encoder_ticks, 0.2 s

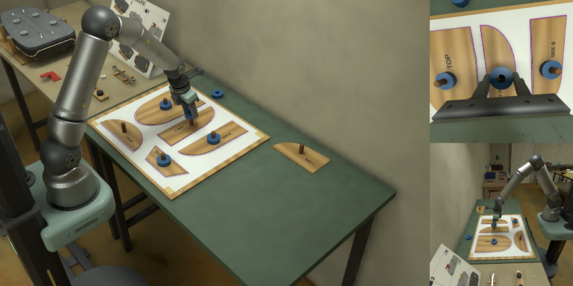R joints -11 30 -1 111 -4 25 13, 563 83 75, 24 0 -97, 0 -100 0, 48. Torso joints 509. Base. Camera -238 -1057 1119, 47 59 -65, 76 -64 -3
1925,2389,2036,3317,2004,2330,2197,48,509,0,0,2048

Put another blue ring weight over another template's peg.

1924,2407,2034,3322,2003,2306,2198,38,509,0,0,2048
